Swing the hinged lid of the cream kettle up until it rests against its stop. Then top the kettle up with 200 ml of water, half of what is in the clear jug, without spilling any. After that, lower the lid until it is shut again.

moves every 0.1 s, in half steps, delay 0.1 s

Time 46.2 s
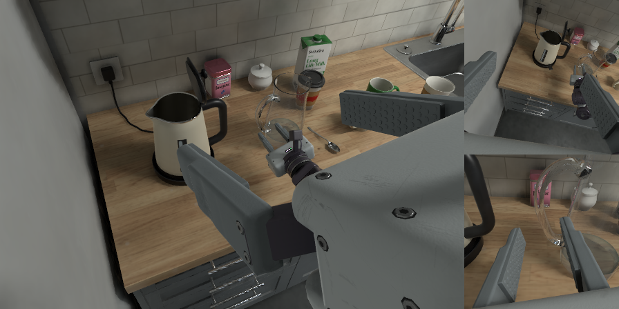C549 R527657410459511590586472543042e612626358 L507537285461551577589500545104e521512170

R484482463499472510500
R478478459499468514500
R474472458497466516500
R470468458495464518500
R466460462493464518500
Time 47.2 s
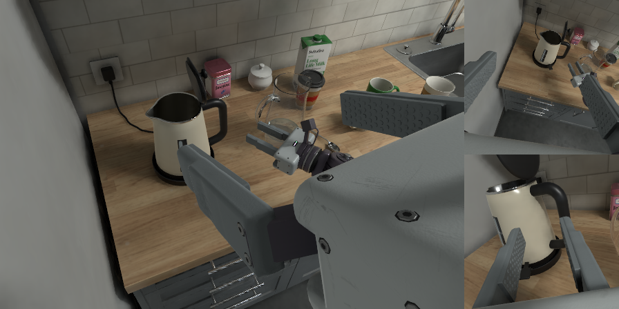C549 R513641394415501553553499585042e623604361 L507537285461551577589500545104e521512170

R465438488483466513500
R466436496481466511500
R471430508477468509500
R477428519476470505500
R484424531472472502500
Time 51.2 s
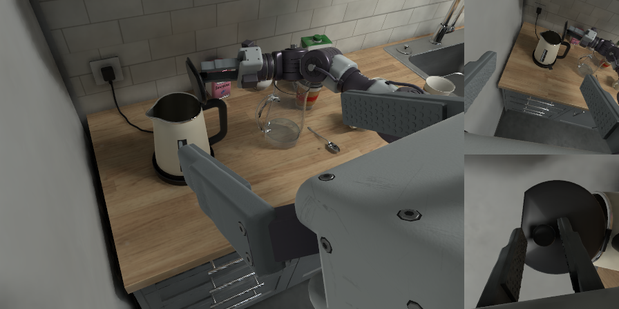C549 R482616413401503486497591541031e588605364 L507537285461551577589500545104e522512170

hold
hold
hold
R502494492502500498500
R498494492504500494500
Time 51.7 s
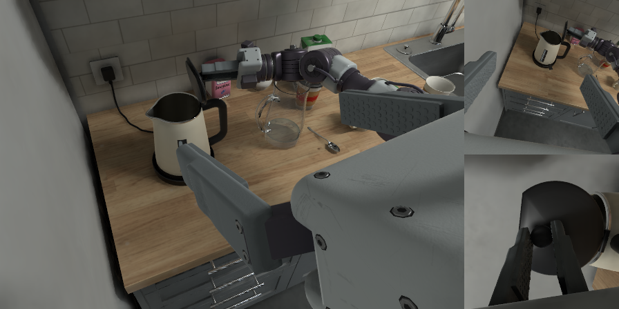C549 R481616413401504486498591541023e589605364 L507537285461551577589500545104e522512170

R494496492507502490500
R493496490507504486500
R489496489509506482500
R485498487511506479500
R483500487513506475500
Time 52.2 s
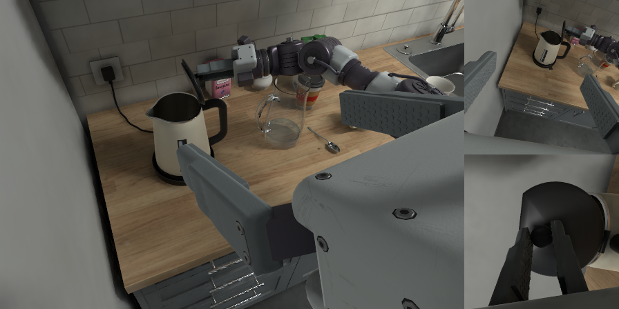C549 R478617412402519490513587547023e589599365 L507537285461551577589500545104e522512170

R481502487514506473500
R483500487516508473500
R483502487515508475500
R483504489515506475500
R483504487515506475500
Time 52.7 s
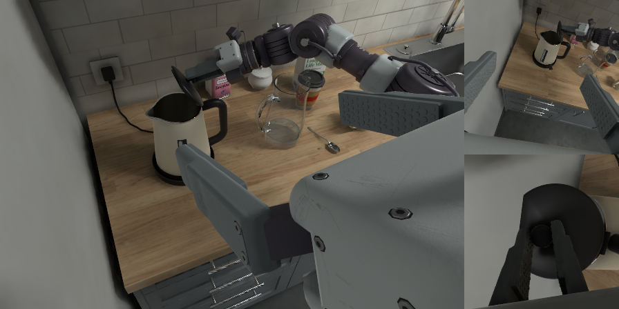C549 R474619410410543500536574557023e584591365 L507537285461551577589500545104e522512170

R483506489517506475500
R483508489518506473500
R485510489518506473500
R485510489518506473500
R487512489517504475500
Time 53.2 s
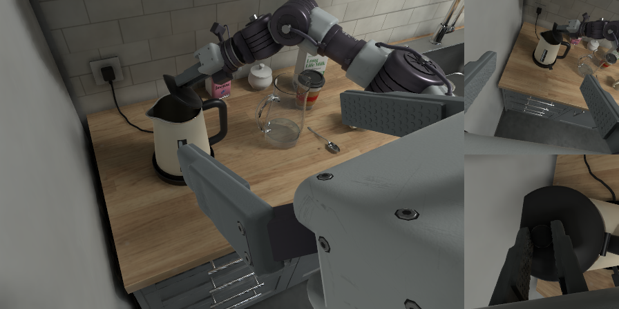C549 R470622409423563513555554564023e574583362 L507537285461551577589500545104e522512170

R487512489517504475500
R486514491519504475500
R488516491520502473500
R488518491520502473500
R490518491519502475500
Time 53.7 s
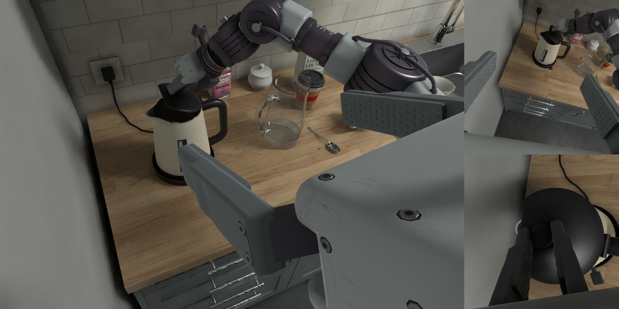C549 R467627408440576526566529569023e561577356 L507537285461551577589500545104e522512170

R492518494519502475500
R492518494517502477500
R494516494515500479500
R496514494513500483500
R498510494511500487500
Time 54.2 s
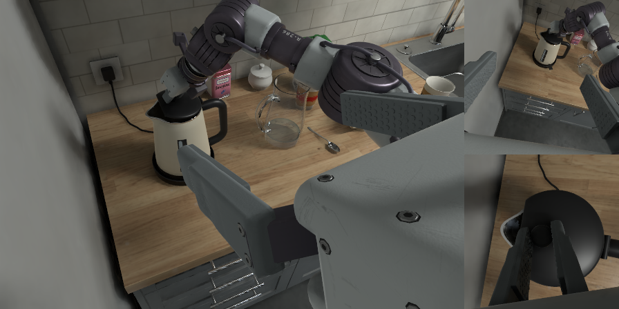C549 R465631407456582538570505571023e548575348 L507537285461551577589500545104e522512170

R498508496509500490500
R498508496506500494516
hold
hold
hold
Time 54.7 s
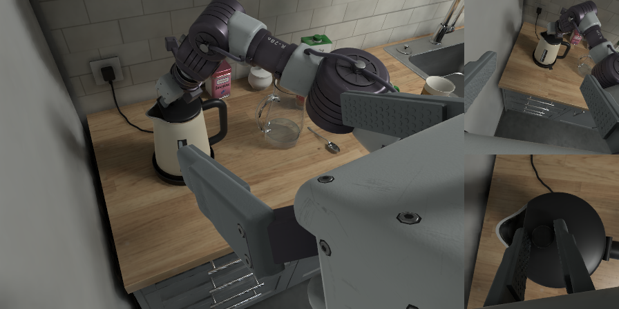C549 R464633407461582542570498571037e544576345 L506537284461551577589500545104e522512170

hold
hold
hold
hold
hold
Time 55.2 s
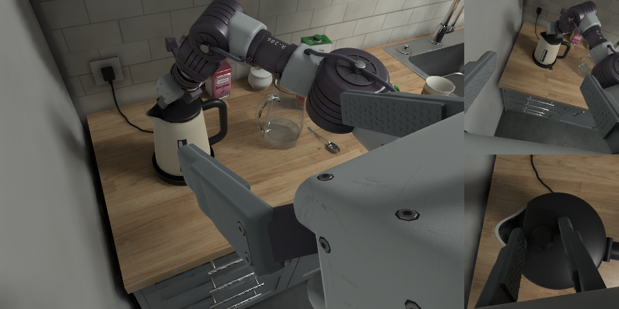C549 R464633407460582541570498571039e544576345 L507537285461551577589500545104e522512170

hold
hold
hold
R506498494
hold
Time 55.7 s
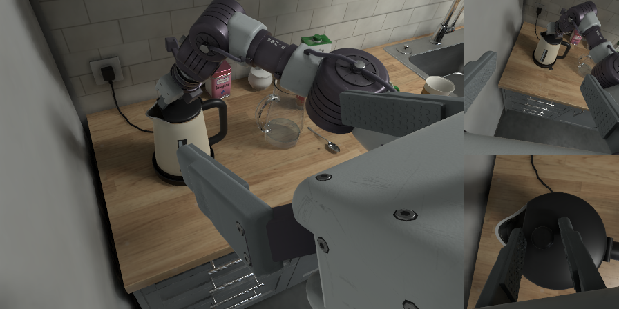C549 R464633407461582541570498571039e545576346 L507537285461551577589500545104e522512170

R506498494
hold
hold
hold
R513478485
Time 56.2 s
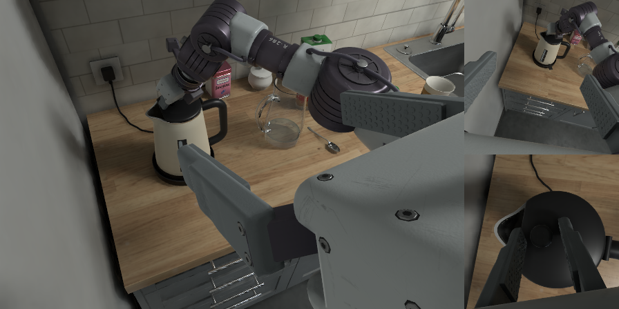C549 R465633407460582541570498571039e545576346 L507537285461551577589500545104e522512170

R524456473500500500503
R532442464
R536440460500500500528
R541436454e541462512
R543434450498500500540e542460508
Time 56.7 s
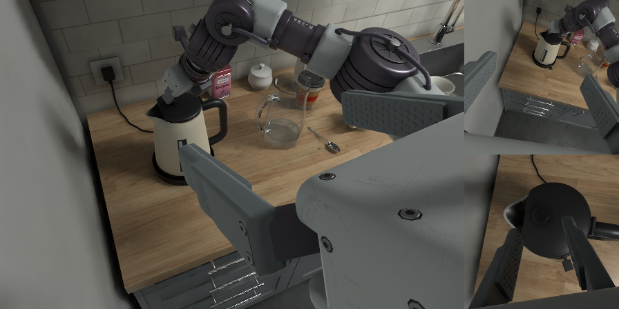C549 R472620400460582542570498571055e557568352 L507537285461551577589500545104e522512170

R543434448498500500536e540456504
R541436450500500500540e534454500
R535446456500500498500e528454494
R528460464e521462491
R517478479e508476492
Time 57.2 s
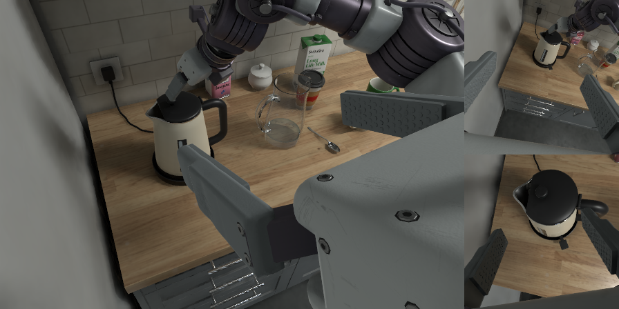C549 R481606389460582542570498571099e567558352 L507537285461551577589500545104e522512170

R509492490
hold
hold
hold
hold
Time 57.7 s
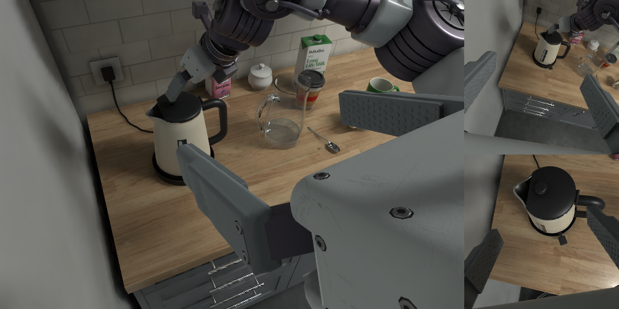C549 R482606389461582541570498571104e568556352 L506538285461551577589500545104e522512170

hold
R500494494
hold
hold
hold
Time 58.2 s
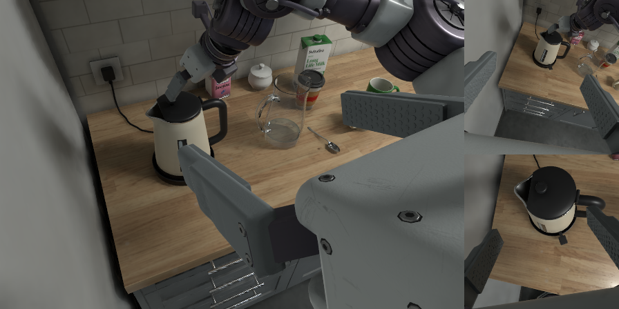C549 R481605388460582541570498571104e567556352 L507537285461551577589500545104e522512170

hold
hold
hold
hold
hold
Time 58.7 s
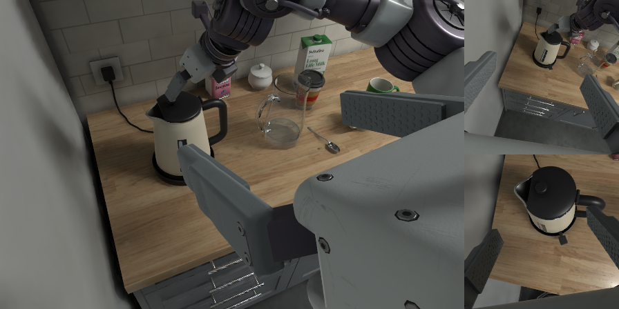C549 R481605388460582541570498571104e567556352 L507537285461551577589500545104e522512170

hold
hold
hold
hold
hold
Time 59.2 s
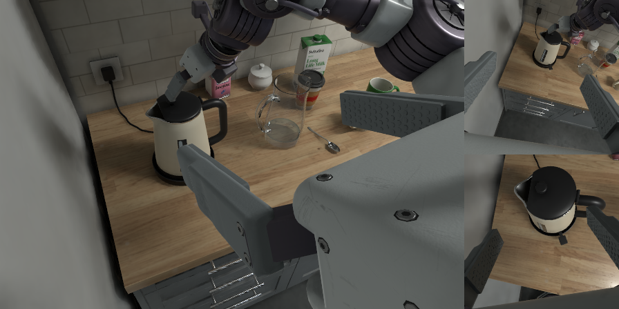C549 R481605388460582541570498571104e567556352 L507537285461551577589500545104e522512170

hold
hold
hold
hold
hold
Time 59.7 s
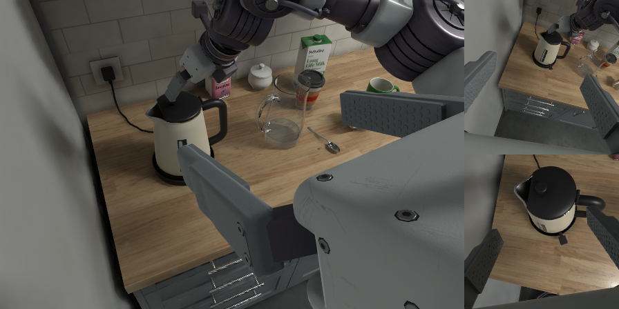C549 R481605388460582541570498571104e567556352 L507537285461551577589500545104e522512170

done
